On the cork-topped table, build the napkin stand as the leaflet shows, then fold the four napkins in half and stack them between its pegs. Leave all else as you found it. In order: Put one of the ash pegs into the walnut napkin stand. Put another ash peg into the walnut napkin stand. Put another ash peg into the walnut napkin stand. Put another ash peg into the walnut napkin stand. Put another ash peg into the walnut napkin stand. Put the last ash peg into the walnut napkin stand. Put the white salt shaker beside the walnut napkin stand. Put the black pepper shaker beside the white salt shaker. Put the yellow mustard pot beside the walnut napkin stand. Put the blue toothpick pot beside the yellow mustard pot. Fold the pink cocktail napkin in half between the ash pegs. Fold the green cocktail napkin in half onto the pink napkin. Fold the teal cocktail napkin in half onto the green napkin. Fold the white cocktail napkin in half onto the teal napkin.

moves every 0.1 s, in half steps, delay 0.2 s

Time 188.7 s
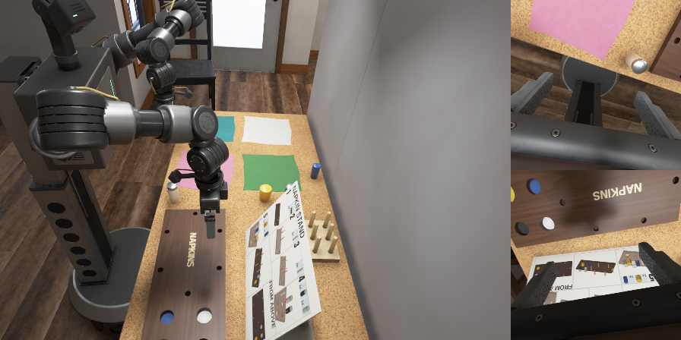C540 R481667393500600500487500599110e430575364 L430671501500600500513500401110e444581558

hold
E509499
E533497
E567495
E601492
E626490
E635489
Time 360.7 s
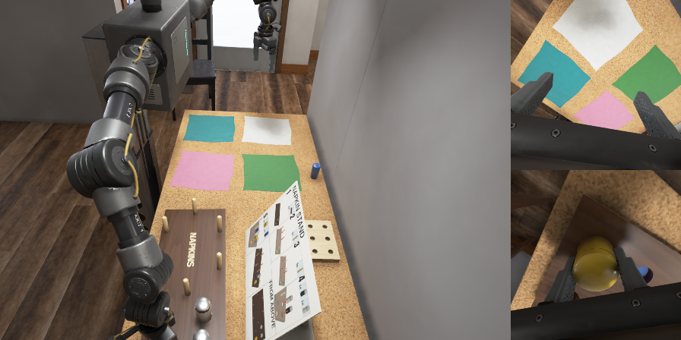C540 R455722331499600500426500568049e433607371 L518641597500600500553500415110e494553650

R499512502
R500510500
R500508500
R500498500
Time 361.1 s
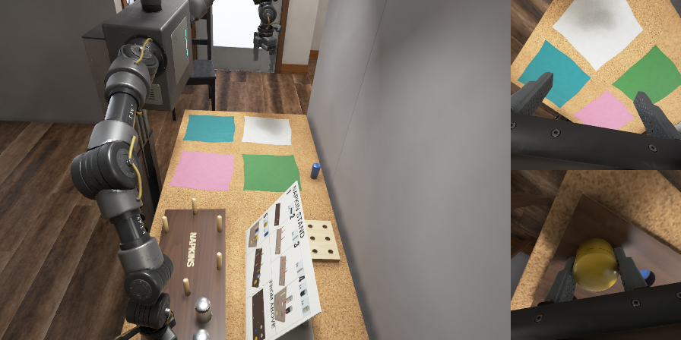C540 R455724331499600500426499568049e434608371 L518641597500600500553500415110e494552650

hold
hold
hold
hold
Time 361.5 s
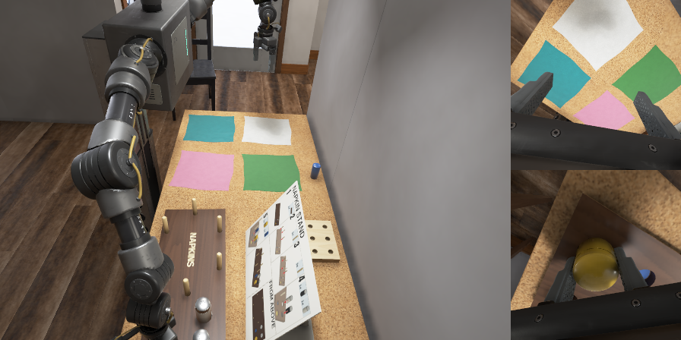C540 R455724331499600500426499568049e434608371 L518641597500600500553500415110e494553650

hold
R500500500500500500519
hold
hold
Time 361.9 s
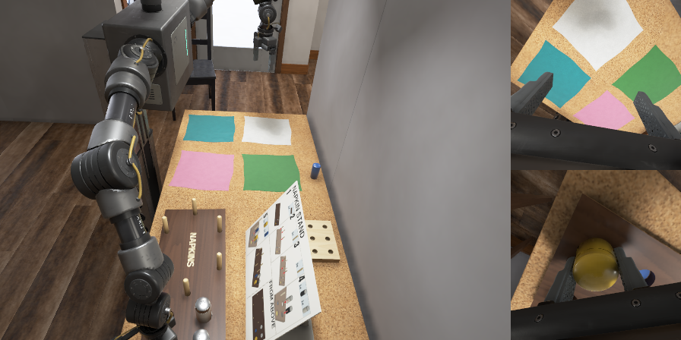C540 R455724331500600500426500568049e434608371 L518641597500600500553500415110e494552650

hold
hold
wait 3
R500492500
R500482500
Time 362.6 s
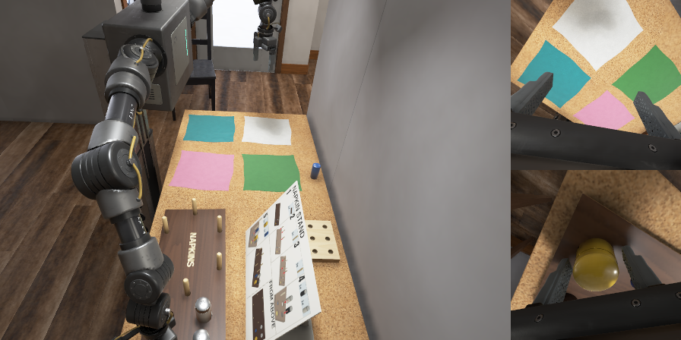C540 R455724331500600500426500568068e434608371 L518641597500600500553500415110e494553650

R500462500
R500446500
R500424500
R500414503
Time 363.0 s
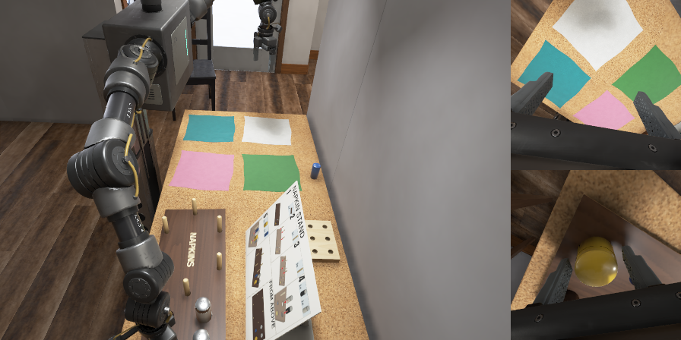C540 R455721331499600500426500568068e432606370 L518641597500600500553500415110e494553650

R506414515
R511428531503502500500
R524452557504504498500
R533474579504504498500
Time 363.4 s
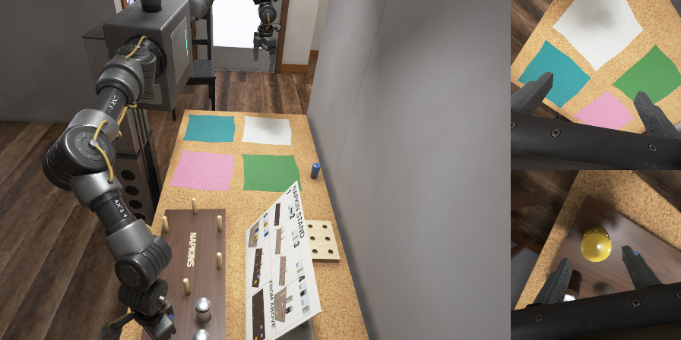C540 R455704332500600500427500568068e419598370 L518641597500600500553500415110e494552650

R542488593504504498500
R541490598504504498500
R541492598505504496500
R541490598504504495500
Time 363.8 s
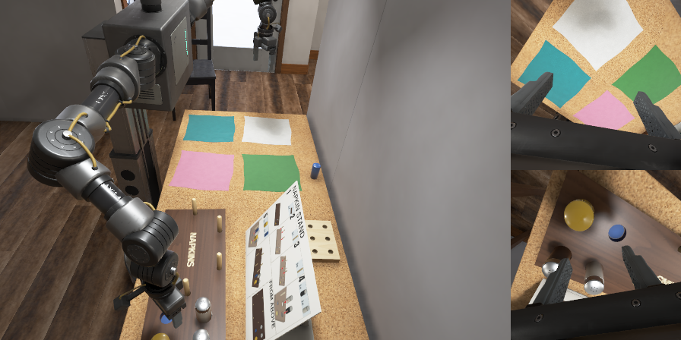C540 R462699347501600502428500570068e415597370 L518641597500600500553500415110e494552650

R541492598504504495500
R541492598505506496500
R541492598505506496500
R540492595
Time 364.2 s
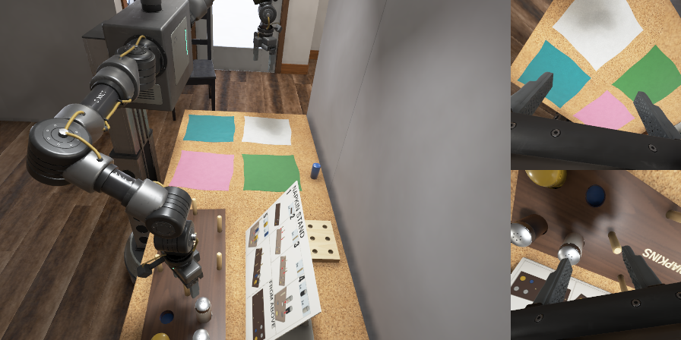C540 R470697366504600504430500572068e416597370 L518641597500600500553500415110e494552650

R540494595504504495500
R539496596505504496500
R538498598505506496500
R539500596502506497500
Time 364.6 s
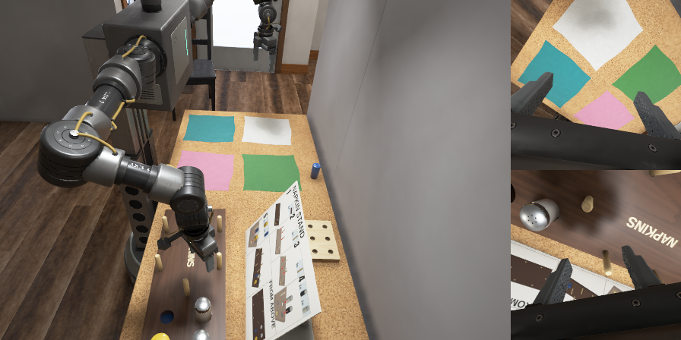C540 R478696384507600506433500574068e422597369 L518641597500600500553500415110e494552650

R541500598502506497500
R541502598504506495500
R539502596505506496500e579510513
R538502598505506496500e583508517
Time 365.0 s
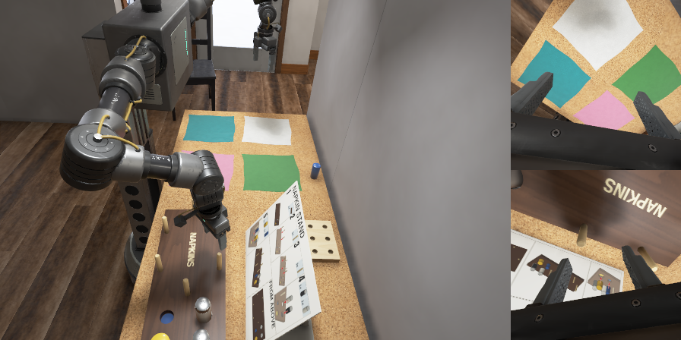C540 R486696402509599507436500577068e434600370 L518641597500600500553500415110e494552650

R539500596502506497500
R538500598502506497500
R538500598502506497500
R539500596504506495500
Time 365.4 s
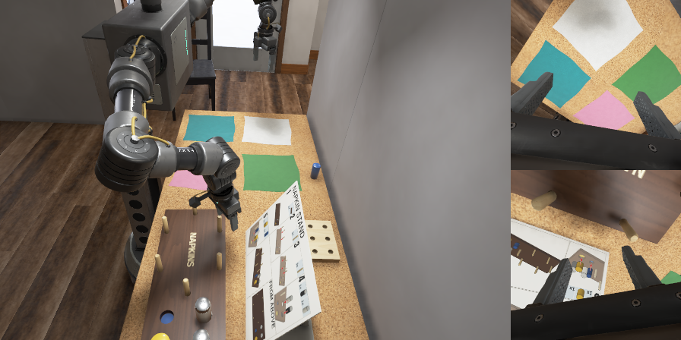C540 R493696421512599509439500580068e452602374 L518641597500600500553500415110e494552650

R539502596504506495500
R539502596504506495500e596514552
R538500598502506497500e600510560
R541500598502506497500e598508569
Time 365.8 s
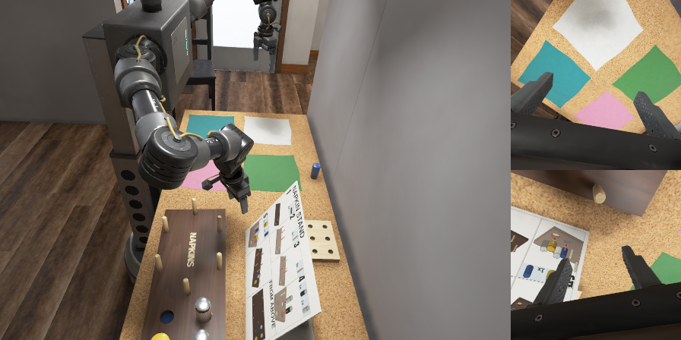C540 R501697439515598510443500582068e470605382 L518641597500600500553500415110e494552650

R546502594504508495500e587512570
R552506589505510494500e577514570
R561508581506510492500
R568510578505510491500
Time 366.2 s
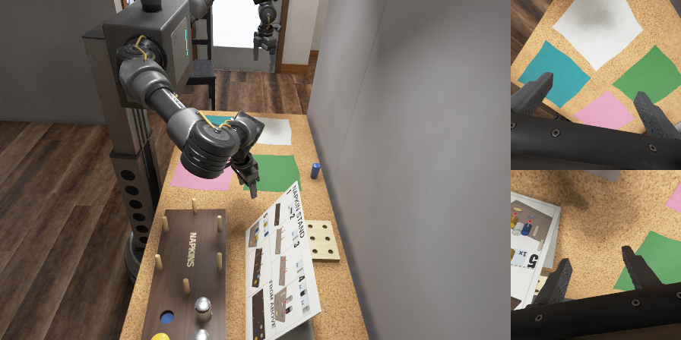C540 R510697457518598511447500585068e487607395 L518641597500600500553500415110e494552650

R571510575505512491500
R571510575505512491497
R573510575506512489500
R573510575504512488500
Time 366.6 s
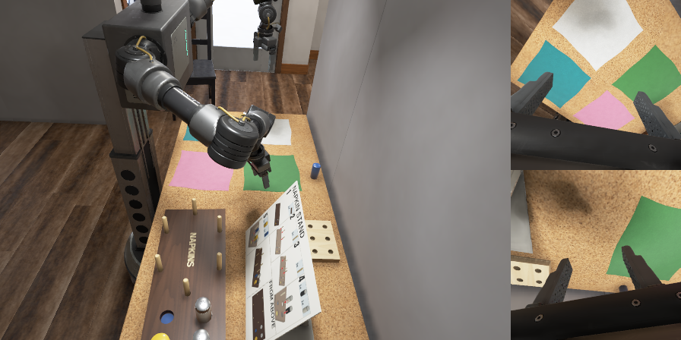C540 R523699472524596512453500589068e498611408 L518641597500600500553500415110e494553650

R573512575504512488500e541512575
R573510575506512489500e537512577
R572508574505512491500
R572510577505512491500
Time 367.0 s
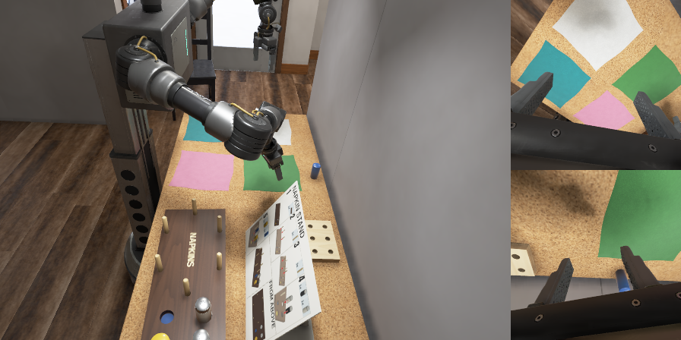C540 R537701486531594513461500592065e506614422 L518641597500600500553500415110e494552650

R573510572503512490500
R574514568505510491500
R579516561503508492500
R585522554e515510578
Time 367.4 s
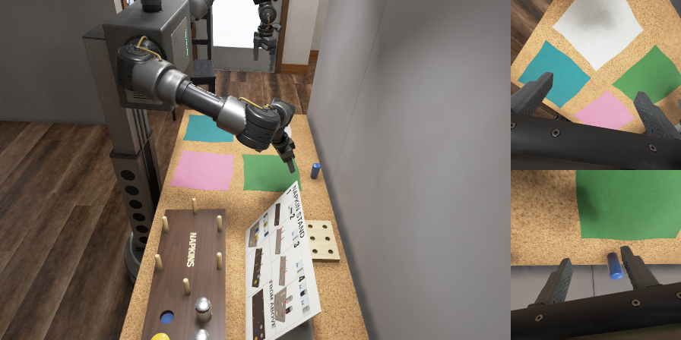C540 R551703500538592513468500595065e511618437 L518641597500600500553500415110e494553650

R586524546
R582524541
R571522535
R560518527
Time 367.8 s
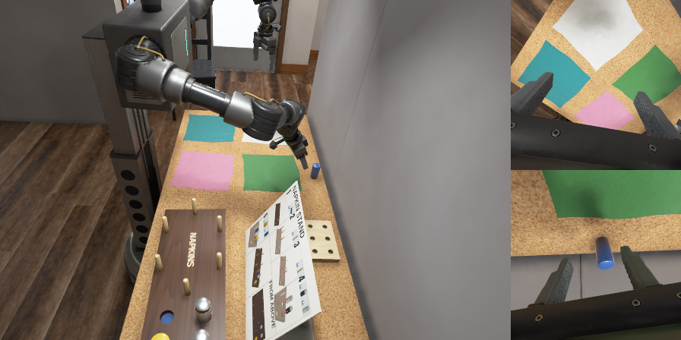C540 R568708510540591513471500596065e514620453 L518641597500600500553500415110e494552650

R542512518
R525508510
R512504504
hold
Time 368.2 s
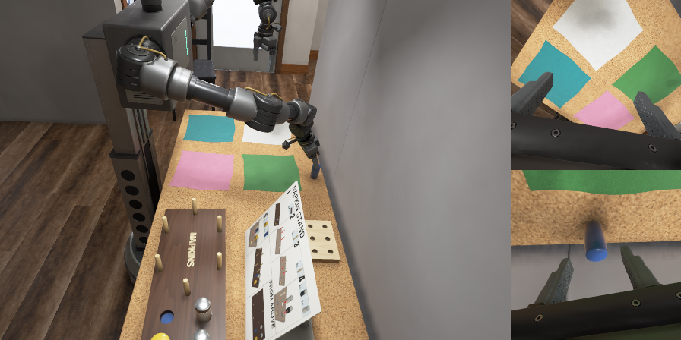C540 R578711516540591513471500596065e514622464 L518641598500600500553500415110e494552650

hold
hold
R502502501
R504508501
R506514502
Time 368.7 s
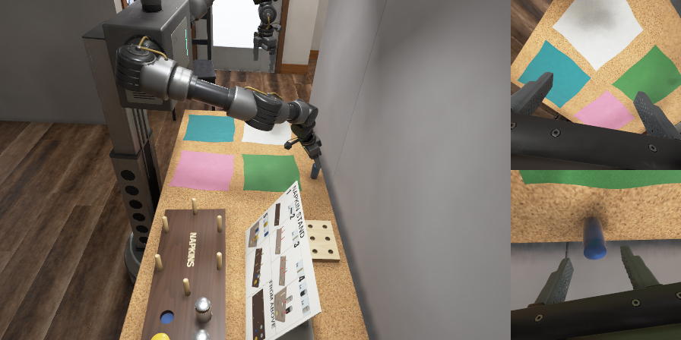C540 R579711516540591513471500596065e514623464 L518641597500600500553500415110e494553650

R509522502
R513528503
R515536504
R515538504
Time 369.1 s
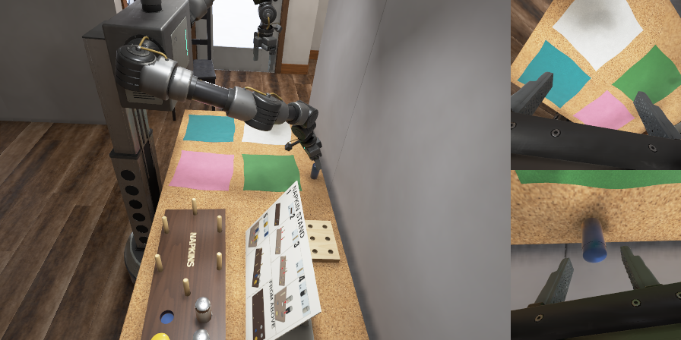C540 R581714516540591513471500596065e513625468 L518641597500600500553500415110e494553650

R515540504
R513534503
R509530502
R506518502
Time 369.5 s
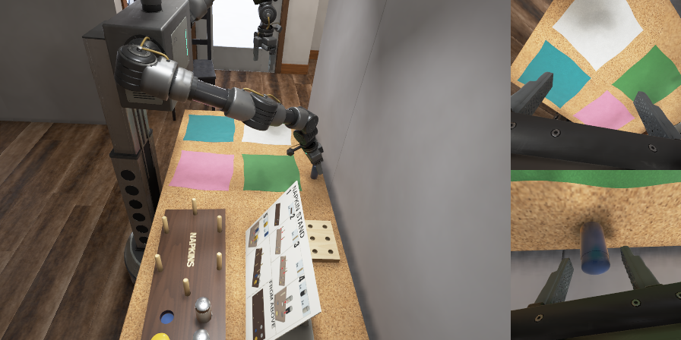C540 R583721517540591513471500596065e511629475 L518641597500600500553500415110e494552650

R503512500
hold
hold
R500500500
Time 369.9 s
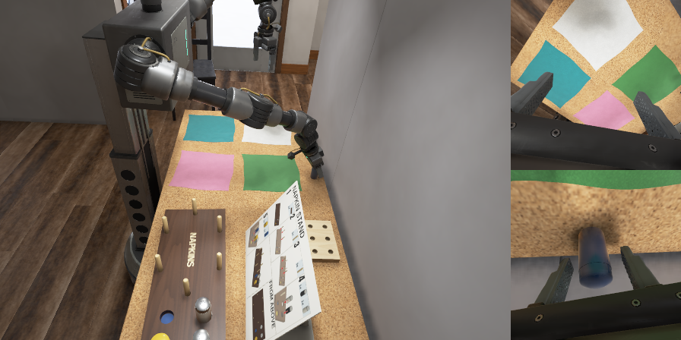C540 R585725517540591513470500596065e509633482 L518641598500600500553500415110e494553650

hold
hold
R500500500500500500460
R500500500500500500460
R500500500500500500460
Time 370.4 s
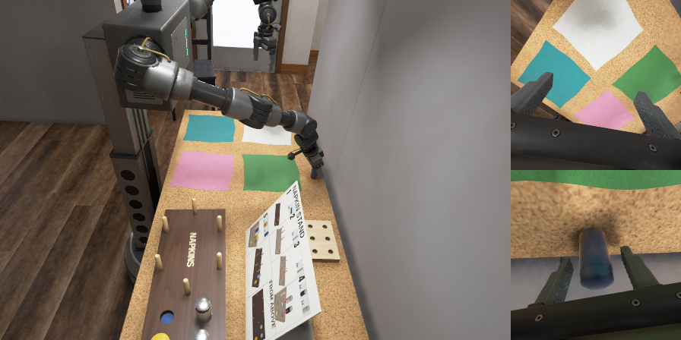C540 R585725517540591513471500596060e509633482 L518641597500600500553500415110e494553650

R500500500500500500460
R500500500500500500490
R500500500500500500490
R500500500500500500490
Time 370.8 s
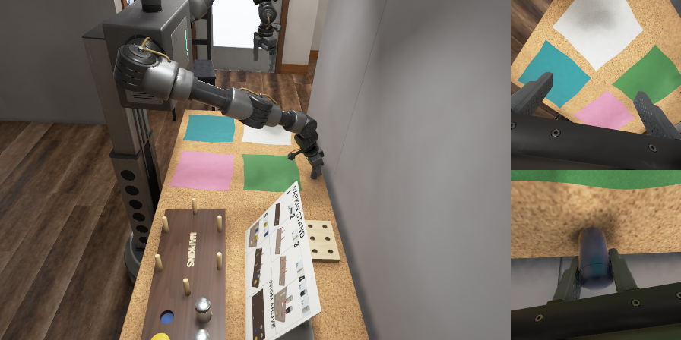C540 R585725517540591513471500596035e509633483 L518641597500600500553500415110e494553650

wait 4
R498494499
R497484500
R496466499
R492450497e525460446
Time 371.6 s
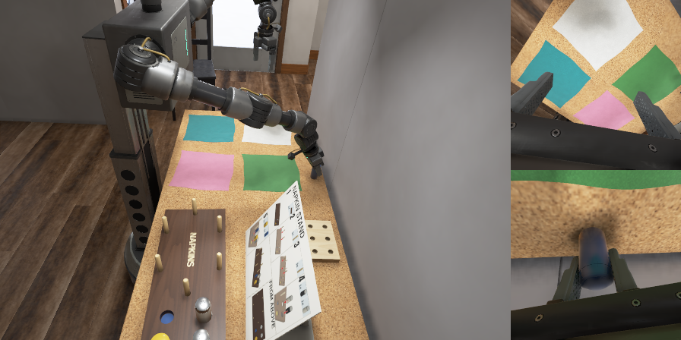C540 R585725517540591512471500596035e509632481 L518641598500600500553500415110e494553650

R483436492
R470432487
R452440478
R435452467
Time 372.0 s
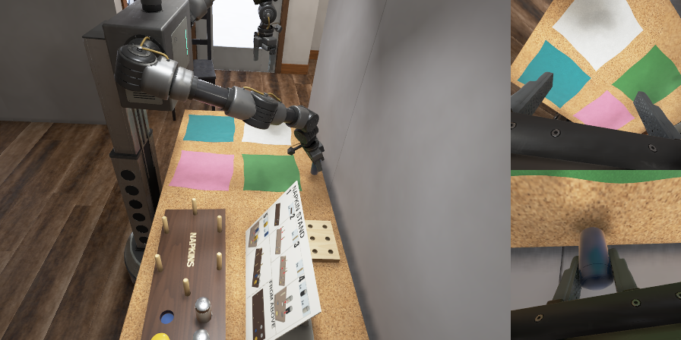C540 R582715516541590512471500596035e514624468 L518641597500600500553500415110e494553650

R424462458e501474402
R420464456
R419464457
R419466457
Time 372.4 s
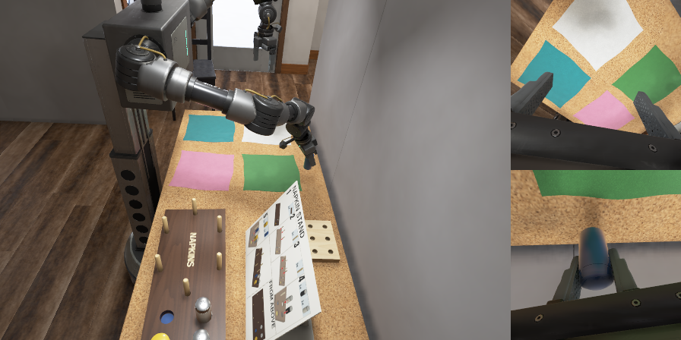C540 R570706510541590513471500596035e514619449 L518641597500600500553500415110e494552650

R422468454500498500500
R425474449500496500500e484480426
R429480442499492502500
R432486434500490503500
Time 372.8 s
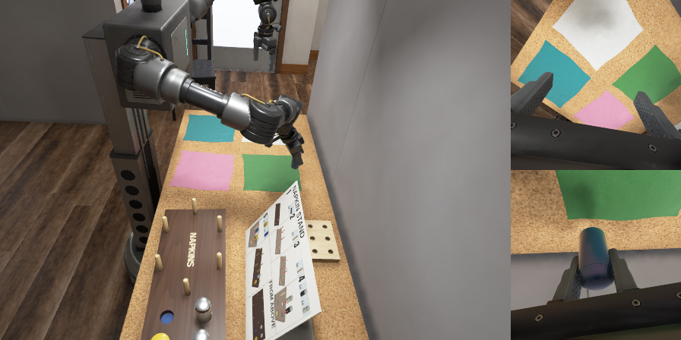C540 R555700502541590513470500595035e511616434 L518641598500600500553500415110e494553650

R432490432500488503500
R433490430500488500500
R432488432500486500500
R434488431500488500500
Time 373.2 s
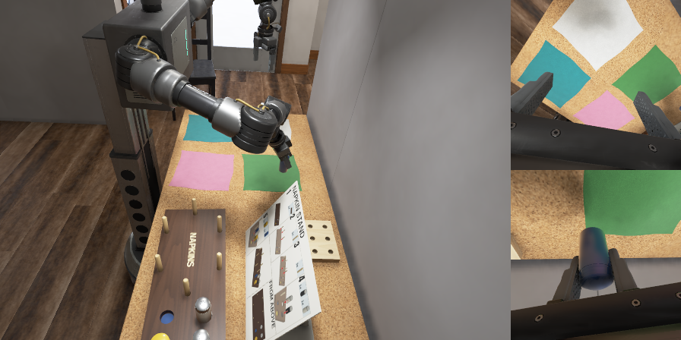C540 R542697490540590516464499593035e504614419 L518641597500600500553500415110e494553650

R433490433499488502500e449486419
R433490433499488502500
R433488433499488502500
R433488430500488500500
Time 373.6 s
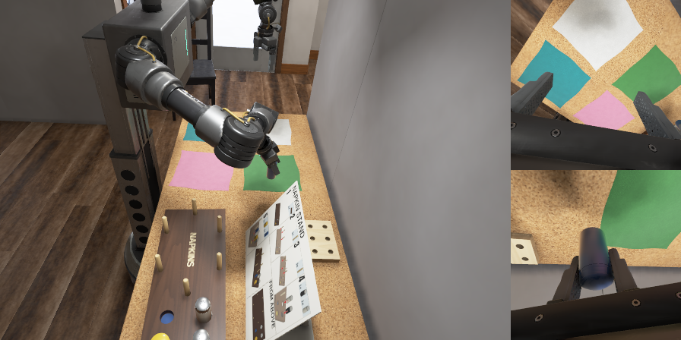C540 R529694477538590519456500590035e494612403 L518641597500600500553500415110e494553650

R433488430502488501500
R436490430502488501500
R441492426500492500500
R447496421500494500500
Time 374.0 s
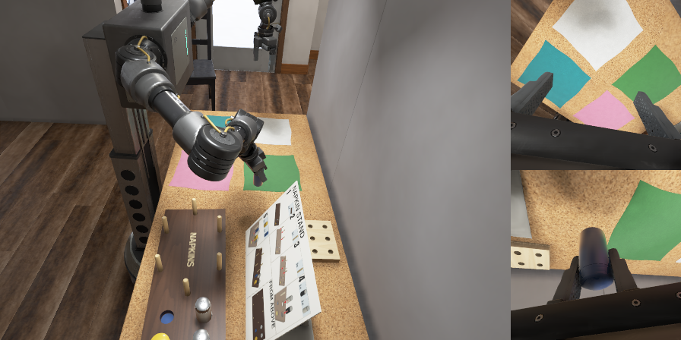C540 R516692464536591522449500586035e478610388 L518641597500600500553500415110e494553650

R453498418
R455498414
R456498413
R456500413
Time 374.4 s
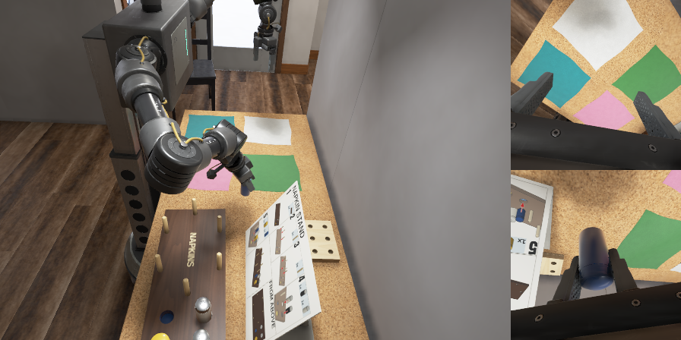C540 R505691449535591523446499584035e456608376 L518641597500600500553500415110e494553650

R458500414
R458500414
R458500414
R458500414
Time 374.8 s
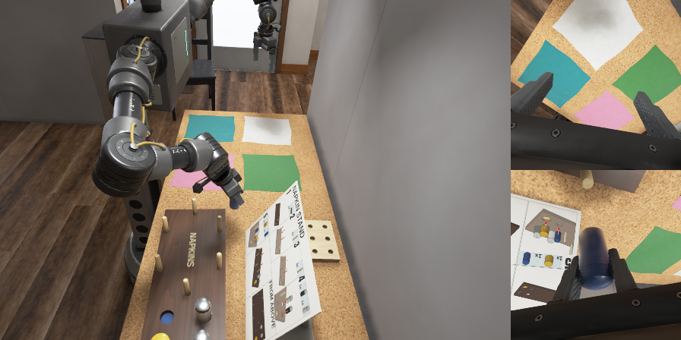C540 R497691432535591523446499584035e435602370 L518641597500600500553500415110e494553650

R458500411
R456500413
R458500414e422474503
R460500415e428480505
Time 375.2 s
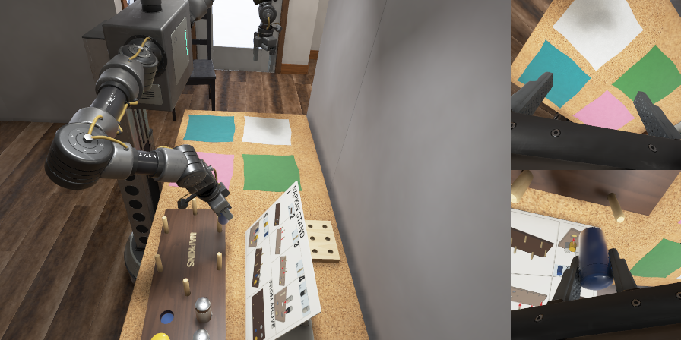C540 R489691416535591524446499584035e417596370 L518641597500600500553500415110e494553650

R458500414
R458498414
R455502414
R457504416
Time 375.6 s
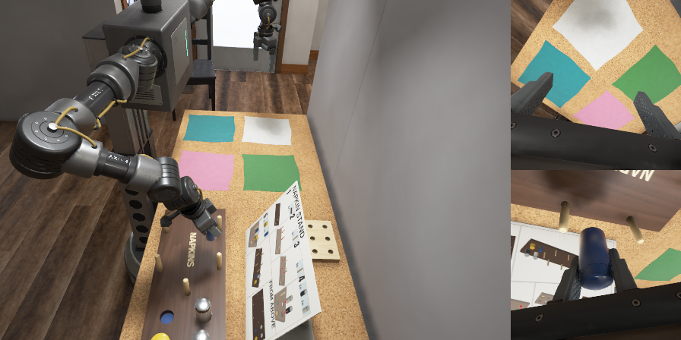C540 R480691400536590524446499584035e405592371 L518641597500600500553500415110e494553650

R455510414
R455510414e469492507
R454512416
R454510416
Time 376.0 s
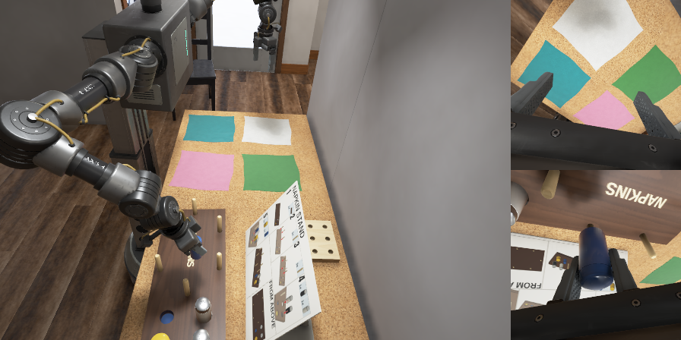C540 R472693383535590524446499584035e399589373 L518641597500600500553500415110e494553650

R454512416
R455512417
R457520421
R463530431
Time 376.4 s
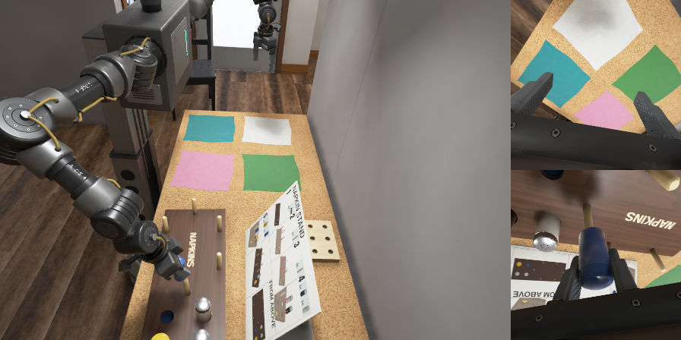C540 R463695367535590524446499584035e397588374 L518641597500600500553500415110e494553650

R472550448
R485568468
R494572485
R496562495497502500500
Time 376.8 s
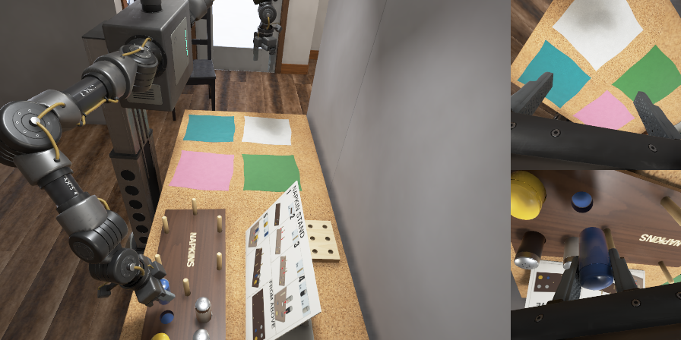C540 R456702355535590524446499584035e403592372 L518641597500600500553500415110e494553650

R498542499
R499526502
R499512502500500500500
hold
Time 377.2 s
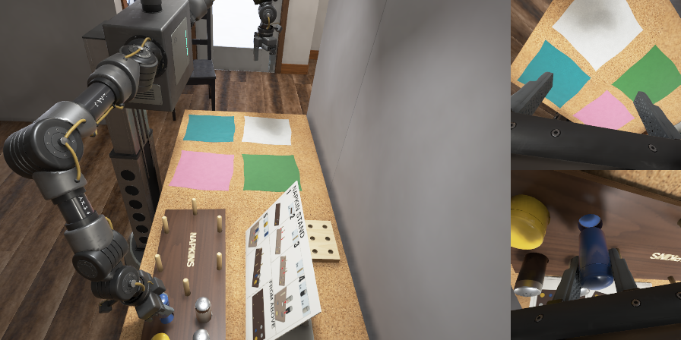C540 R456713354536591523446500584035e409597371 L518641597500600500553500415110e494553650

hold
hold
R500500500
R500502500
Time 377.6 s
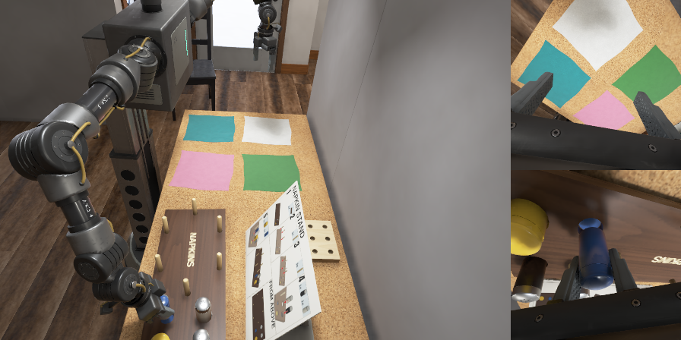C540 R455714354535591523446500584035e410597370 L518641597500600500553500415110e494553650

R501506498e514500498
R501508498e518502496
R500510500e518506496
R500512500e514506498
R500510500e514506498
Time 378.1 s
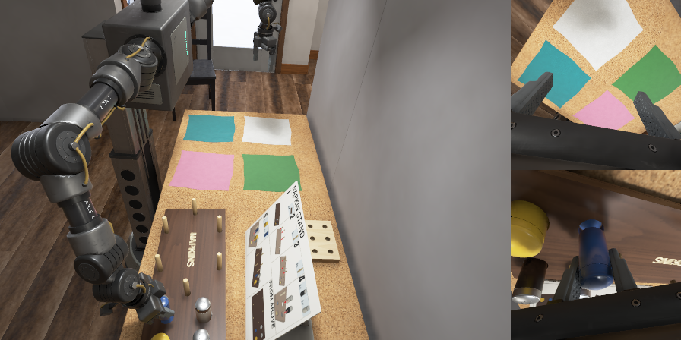C540 R456715354535591523446500584035e413597370 L518641597500600500553500415110e494553650

R499510502
R499510502
R500512500
R500512500
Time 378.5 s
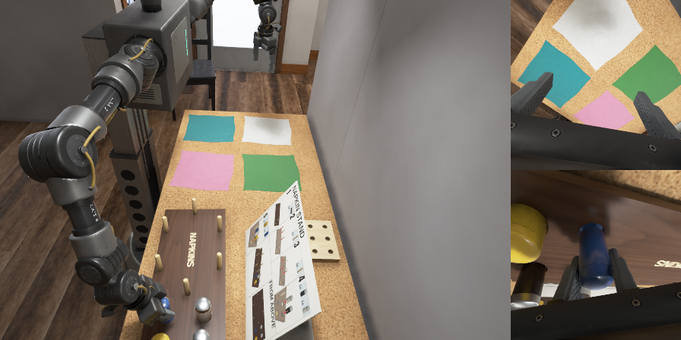C540 R456717354535591523446500584035e415599370 L518641597500600500553500415110e494552650

R500512500
R500510500
R498512499
R497512498
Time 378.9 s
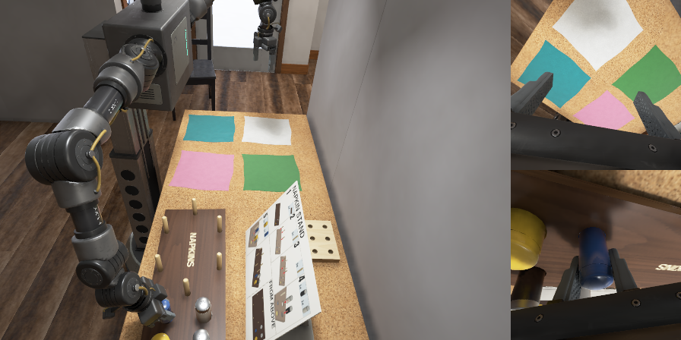C540 R456720354536590523446500584035e418600370 L518641597500600500553500415110e494552650

R498512499
R498512499
R498512499
R497512498
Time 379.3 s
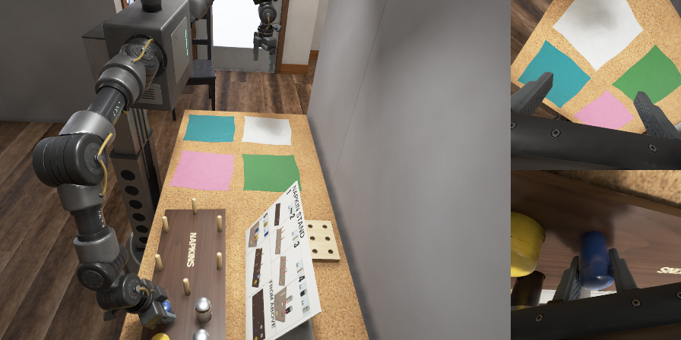C540 R456722354536590523446500584035e420602370 L518641597500600500553500415110e494552650

R496512499
R500500500500500500500
R498500499
hold
